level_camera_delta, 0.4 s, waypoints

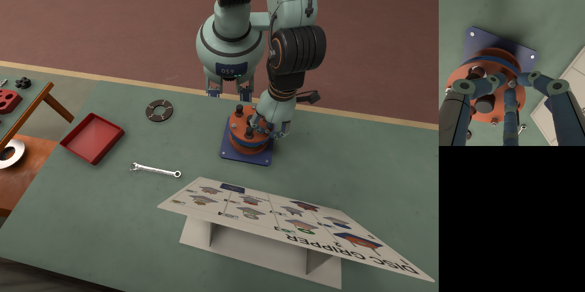R 128 490 317, 0 100 0, -36 0 -93, 18, tips 0 -18 147, 15 8 146, -15 5 146. Base. Camera 614, -2 88 48, 100 2 0

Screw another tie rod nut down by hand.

R499500499501403500502t500500500i500500500m499503500 B500500500
